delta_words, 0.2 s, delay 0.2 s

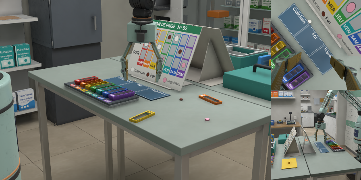R 23 474 1693, -1 100 0, 99 1 -14, 125. Base. Camera 546, 0 30 95, 100 1 0

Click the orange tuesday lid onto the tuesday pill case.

R right 97 up 1 near 39 cw 18 tipright 1 B500500500
